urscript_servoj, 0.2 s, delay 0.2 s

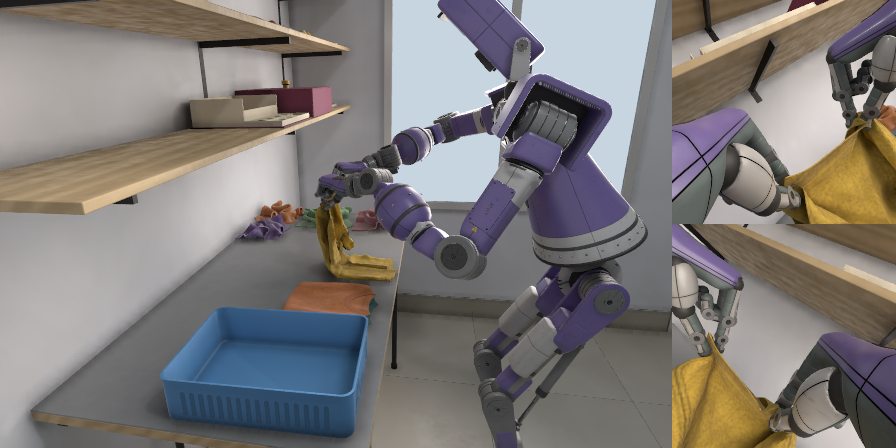R joints 91 62 -89 112 -3 -22 82, 577 -137 226, 51 30 -81, 70 40 59, 0, tips 15 38 126, 17 52 126, 6 45 63, -10 43 56. L joints 49 15 -31 110 16 -50 12, 579 -15 225, 51 -30 -81, -70 40 -59, 0, tips 15 -36 126, 17 -52 126, 6 -45 62, -10 -43 55. Torso joints 452. Base. Camera 285 1160 569, 21 -93 -32, -98 -21 -3
servoj([1.5968, 1.0765, -1.5447, 1.9609, -0.0450, -0.3863, 1.4254]) # right
rq_move(255) # right
set_thumb([0.015, 0.038, 0.126]) # right
set_index([0.017, 0.052, 0.126]) # right
set_middle([0.006, 0.045, 0.063]) # right
set_ring([-0.010, 0.043, 0.056]) # right
servoj([0.8518, 0.2550, -0.5448, 1.9177, 0.2726, -0.8724, 0.2132]) # left
rq_move(255) # left
set_thumb([0.015, -0.036, 0.126]) # left
set_index([0.017, -0.052, 0.126]) # left
set_middle([0.006, -0.045, 0.062]) # left
set_ring([-0.010, -0.043, 0.055]) # left
set_torso([0.452])
set_base([0.000, 0.000, 0.0000])

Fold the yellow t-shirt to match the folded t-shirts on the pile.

servoj([1.6394, 1.1411, -1.5848, 2.0345, 0.0007, -0.2892, 1.3665]) # right
set_thumb([0.017, 0.063, 0.116]) # right
set_index([0.020, 0.030, 0.116]) # right
set_ring([-0.010, 0.042, 0.056]) # right
servoj([0.8391, 0.3451, -0.5525, 2.0142, 0.4072, -0.8774, 0.1749]) # left
set_thumb([0.017, -0.061, 0.116]) # left
set_index([0.021, -0.029, 0.115]) # left
